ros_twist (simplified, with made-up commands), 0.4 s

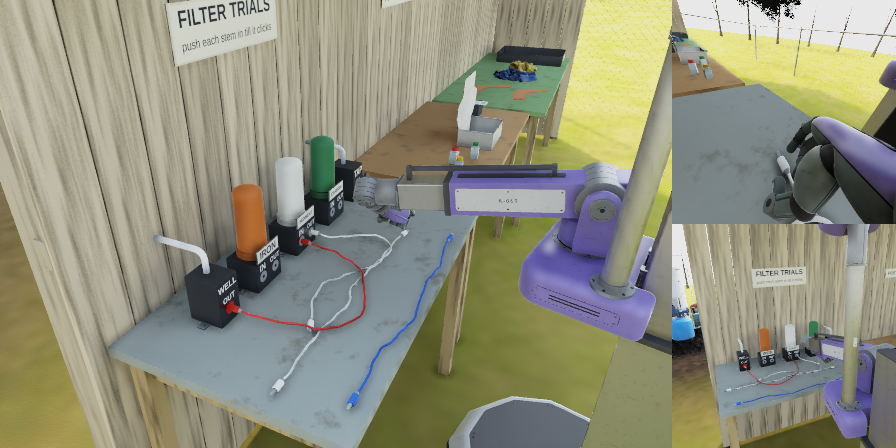R 606 10 59, 36 -37 -86, -72 -69 0, 18, tips 17 22 105, 17 74 105, 6 36 87, -9 31 79, -18 32 70. Base. Camera -135 1237 837, 55 -68 -48, -78 -62 -1

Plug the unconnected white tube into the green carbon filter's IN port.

twist: {linear: {x: -0.012, y: -0.011, z: -0.018}, angular: {x: 0.00, y: -0.02, z: -0.04}}
gripper: {position: 0.019}
thumb: {thumb_x: 0.000, thumb_y: 0.000, thumb_z: 0.000}
index: {index_x: 0.000, index_y: 0.000, index_z: 0.000}
middle: {middle_x: 0.000, middle_y: 0.000, middle_z: 0.000}
ring: {ring_x: 0.000, ring_y: 0.000, ring_z: 0.000}
little: {little_x: 0.000, little_y: 0.000, little_z: 0.000}
cmd_vel: {linear: {x: 0.000, y: 0.000}, angular: {z: 0.000}}
